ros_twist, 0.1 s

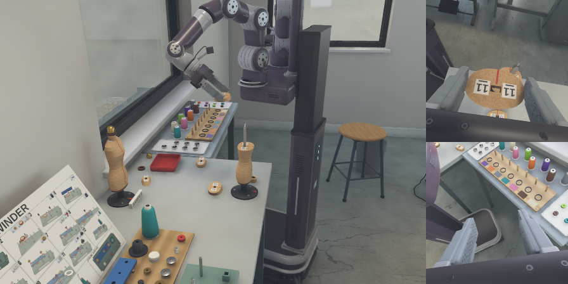R 232 -374 343, 21 73 -65, 96 -28 -2, 60. L 45 502 371, -74 -21 -64, -27 96 0, 80. Base. Camera -556 1642 756, 45 -79 -41, -88 -48 -3

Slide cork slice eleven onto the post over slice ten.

right_twist: {linear: {x: 0.003, y: 0.002, z: 0.000}, angular: {x: 0.00, y: 0.00, z: 0.00}}
right_gripper: {position: 0.060}
left_twist: {linear: {x: 0.000, y: 0.002, z: -0.066}, angular: {x: 0.00, y: 0.00, z: 0.00}}
left_gripper: {position: 0.070}
cmd_vel: {linear: {x: 0.000, y: 0.000}, angular: {z: 0.00}}
